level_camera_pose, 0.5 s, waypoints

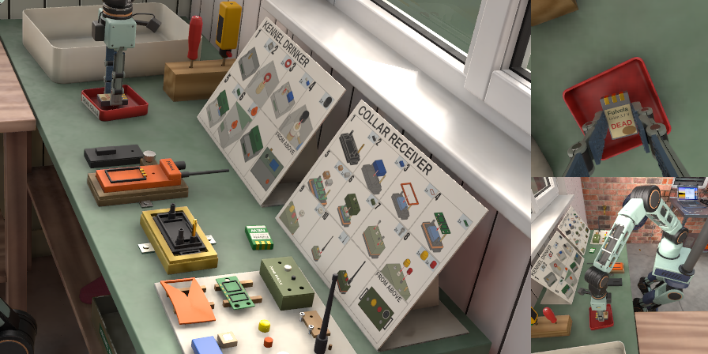R -235 834 1811, 0 100 0, 41 0 -91, 37. Base. Camera 1697, 6 49 87, 99 -13 0
R441708703500600500541500409037 B500500500

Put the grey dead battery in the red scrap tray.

R441712703500600500541500409052
